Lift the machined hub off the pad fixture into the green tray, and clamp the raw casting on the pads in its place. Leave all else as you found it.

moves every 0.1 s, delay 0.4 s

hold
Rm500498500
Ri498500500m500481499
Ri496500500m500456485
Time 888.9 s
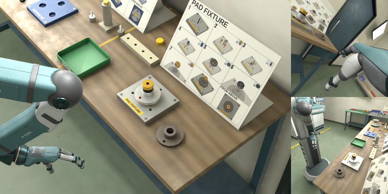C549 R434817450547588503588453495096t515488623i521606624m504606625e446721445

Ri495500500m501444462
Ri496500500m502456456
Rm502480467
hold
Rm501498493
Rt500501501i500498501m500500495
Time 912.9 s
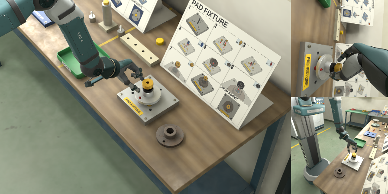C549 R492807532563576484524500597025t515517625i516571625m506543574e431681494

R528501493501504499500t492512499
R518501487501504499500t492518499i500501500
R504500480500504499500t496517499
R493499475500503500500t499509499
R487499475500502500500t501499500
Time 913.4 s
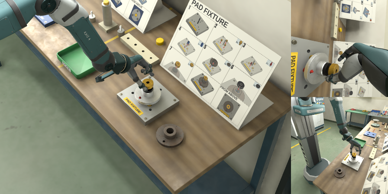C549 R502807534562577483526500596040t518504624i515576625m506543574e432685494

R482500484t502495501
R477501494500499500500t502495501
R472501503499497500500i501493500
R470500510499495500500i503485500
R478500518499495501500i504479500
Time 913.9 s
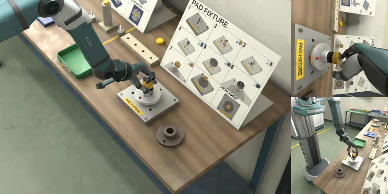C549 R502807524562576480531500595026t513521623i515580625m506543574e434683490

R491500524500495501500i503479499
R505501527500496500500i501492499
R512501525i499502500
R519500517i499506501
R524499507500502500500i499506501
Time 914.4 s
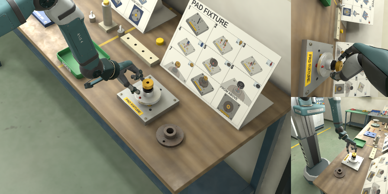C549 R492806529562576483526500597027t515517624i516575625m506543574e432681493

R528499498500503500500
R528501494501503499500t493513500
R517501487501504499500t495518500
R503500478500504500500t499516499
R492498474500503500500
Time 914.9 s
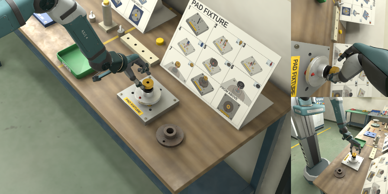C549 R499806535562577483525501597041t520504624i515576625m506543574e431684495

R487499475500502500500t501499500
R482501484t502495501
R479501495500499500500
R485502510500497500500t501497500i501494500
R495502521499496500500i503488500
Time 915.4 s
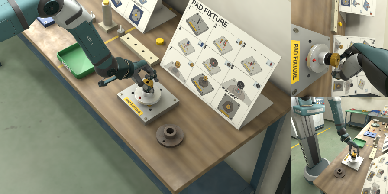C549 R503806526561576480531500595022t514523624i515577625m506543574e434684490

R501501518i503485500
Ri502490499
R500500503i500499500
R499500501500500500500i499503500
Ri499504500
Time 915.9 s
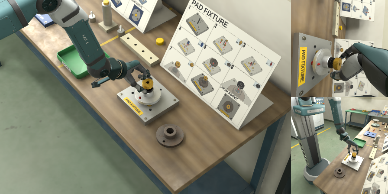C549 R498807529562576482528500596028t515517624i515578625m506543574e433682492

hold
R500500501t500505500i500495500
Ri500496500
Ri500496500
R500500500t500499500i500496500
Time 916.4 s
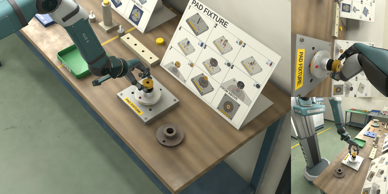C549 R499807530562576482527500596027t515517624i515576625m506543574e433683492

hold
Rt500504500
Rt501516497i501489497m500500497
Rt502526493i503480494
Rt502527492i503477493m500500497
Rt502527492i503476492m500500497
R500498501m500500497
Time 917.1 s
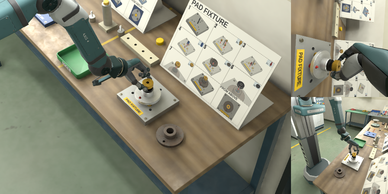C549 R499807531562576482527500596023t515519624i515571625m506543574e433683492

R500494501m500500497
R497487502500499500500i504476493m500500497
R493480504
R484482511500497500500m500500497
R472491520500494500500
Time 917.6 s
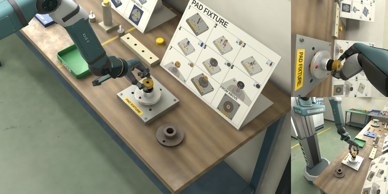C549 R499807531562576482527500596019t515523624i515570625m506544570e433683492

R462502527500492500500m500500497
R457508529500491500500
R456513530500490500500
R457517529500490500500m500501499
R465527524500492500500
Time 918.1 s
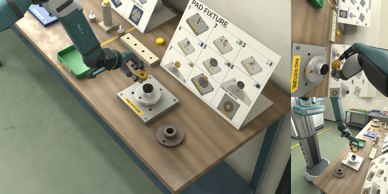C549 R492800535563576486522500597019t515523624i516571625m506544566e429676495

R476539517500495500500
R487544510500497500500
R494540504
R497531501
R498521500
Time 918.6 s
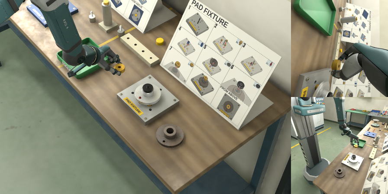C549 R471808550565576496507500600019t515523624i516571625m506544563e421681505

R499511501
R499504501
R499501500
Rt504525492
hold
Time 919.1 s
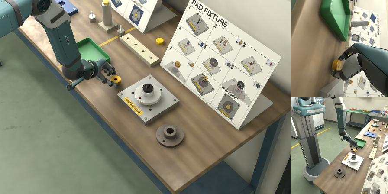C549 R468827552565576497504500600019t515523624i516571625m506545563e421698509

Rt502513497i501487497
R500500500t499500500i501500500
Rt499498500i500502500
Rt499496500i500504500
Rt500489500i500510500m500499503
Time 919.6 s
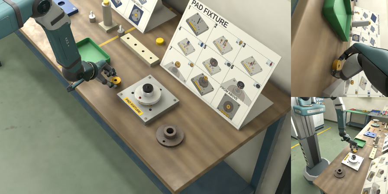C549 R468827552565576498504500600019t516523624i516571625m506545563e421699509

R500499500t500483500i500516500m500500506
R500495500t500488500i500511500m500498507
R500487500t500494500m500500506
R500478500m500500505
R501468500t500501500m500501504
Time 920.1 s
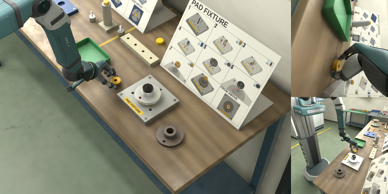C549 R468828552565576498504500600027t515518624i515575625m506544564e421699509

R503459498
R507451495500502500500
R516453487500504501500
R528464477500507500500
R539478470500509500500
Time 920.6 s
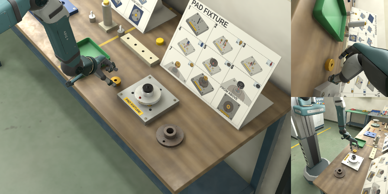C549 R468821552565576498504500600043t515506624i515586625m506543572e421691508

R544490466500510500500
R543496467500510500500
R537498471500508500500
R526499479500506500500
R513499489
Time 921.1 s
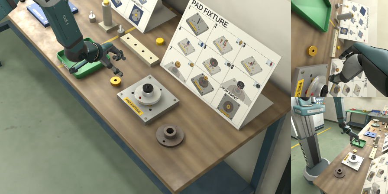C549 R478799544564576492512500599043t515507624i515586625m506544574e423673500

hold
hold
hold
R504513498t500505500i500494500
R507525498500501500500
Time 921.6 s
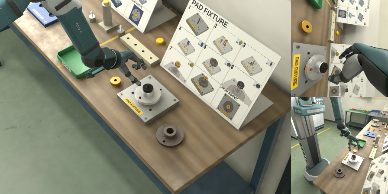C549 R494798532563576484525500597043t515507624i515586625m506544574e429674493

R509531497
R509530498500501500500t500504500i500495500
R506524498500501500500i500495500
R504517498t500503500i500495500
R503512499t500504500i499495500
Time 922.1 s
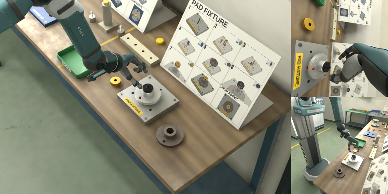C549 R495803532563576484526500597038t515510624i516582625m506544574e431679493

R503509499t500504500i499496500
R502505500500500500500t500504500i500496500
Rt500504500i501500500
Rt500504500
Rt501507499i501492499
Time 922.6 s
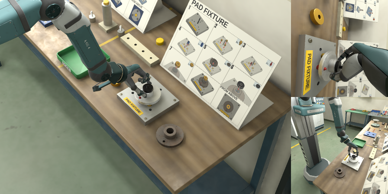C549 R498814531562576482527500596030t515515624i515575625m506544574e434690493

Rt502521495i502477494m500500497
R500500500t503534489i504465487
Rt504537487i505463485m500500497
Rt505538486i506463485m500500497
Rm500500497
Rm500500497
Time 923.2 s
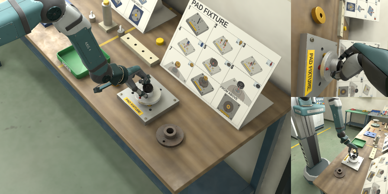C549 R499816530562576482527500596024t515520624i516573625m506544574e434691493

R500494500m500500497
R500489500
R500484500i505462485m500500497
R500480499
R499474500m500500497
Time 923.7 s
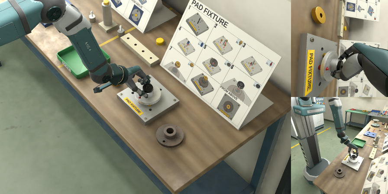C549 R499816530562576482527500596022t515521624i516572625m507544568e434691493

R498470501
R494462504500499500500
R488459509500498500500t500536486i505462484m500501499
R475469519500495500500
R462485529500492500500
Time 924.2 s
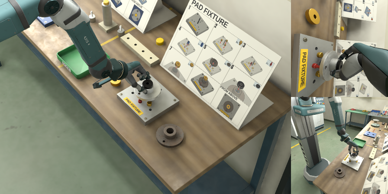C549 R499808530562576482527500596022t518521624i516572625m507544565e433684493

R456497534500490500500
R455500536500489500500
R454501536500489500500
R454501536500489500500
R454501536500489500500
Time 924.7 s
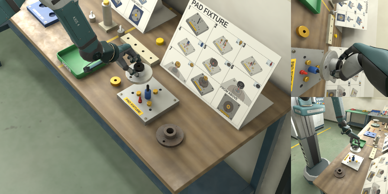C549 R489794538563576487520500598022t518521624i516572625m507545563e426670495

R453501536500489500500
R453501536501489500500
R453500536501489500500t499536487
R453500536500489500500
R454503536500489500500
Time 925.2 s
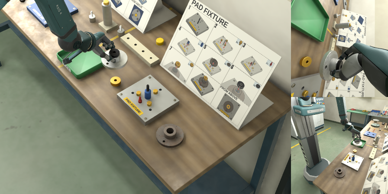C549 R466795557565576499501500600022t518521624i516572625m507545563e415670506

R459513532500490500500
R466523526500492500500
R478529515
R490529506
R497518501
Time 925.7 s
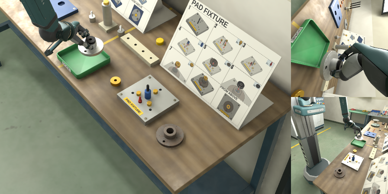C549 R443797576564576512481500598022t517521624i516572625m507545563e403671515

hold
hold
R498497499500500500500
hold
hold
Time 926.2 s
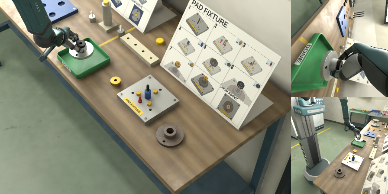C549 R434811583562576517474500597022t517521624i516572625m507545563e399684522

hold
R500497498
hold
R500497499
hold
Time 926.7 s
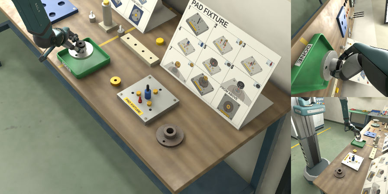C549 R434811583562576517474500596022t517521624i516572625m507545563e399684522

hold
R500509500
R501520500
R502525500
R502522501
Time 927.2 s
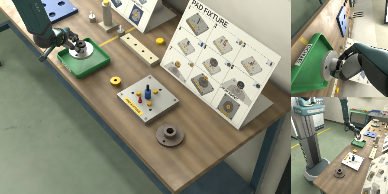C549 R434810583562576517474500597022t517521624i516572625m507545563e399684522

R501515500
R500509500
hold
R499500499
hold
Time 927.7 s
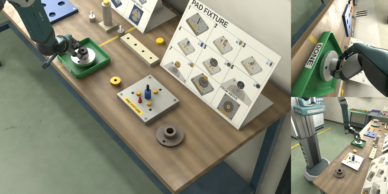C549 R435821584563576516474501597022t517521624i516572625m507545563e400693523

hold
R500499500t500528492i504470490
Rt500510498i501489498
Rt500499500i499501500
R499499499500500500500t500497500i499503500
Rt500496500i500505500
